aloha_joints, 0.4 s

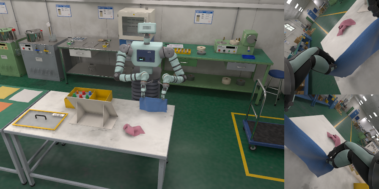R joints 45 14 -63 105 53 -125 125, 396 26 161, 0 1 -100, 100 -8 0, 0, tips 14 36 103, 19 46 105, 3 48 105. L joints 10 33 -20 123 48 -100 63, 410 215 159, 0 0 -100, -100 8 0, 0, tips 13 -36 102, 17 -46 104, 3 -47 104. Torso joints 371. Base. Camera 2192 256 1232, -86 -12 -50, -14 99 1
[0.177, 0.571, -0.355, 2.148, 0.837, -1.745, 1.091, 0.00, 0.013, -0.036, 0.102, 0.017, -0.046, 0.104, 0.003, -0.047, 0.104, 0.790, 0.253, -1.108, 1.836, 0.927, -2.180, 2.178, 0.00, 0.014, 0.036, 0.103, 0.019, 0.046, 0.105, 0.003, 0.048, 0.105, 0.371, 0.000, 0.000, 0.000]

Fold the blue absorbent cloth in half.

[0.167, 0.467, -0.445, 2.222, 0.757, -1.890, 1.210, 0.00, 0.017, -0.062, 0.087, 0.017, -0.028, 0.095, 0.004, -0.039, 0.100, 0.721, 0.380, -1.102, 2.018, 0.959, -2.232, 2.186, 0.00, 0.017, 0.063, 0.088, 0.016, 0.028, 0.095, 0.004, 0.037, 0.100, 0.372, 0.000, 0.000, 0.000]
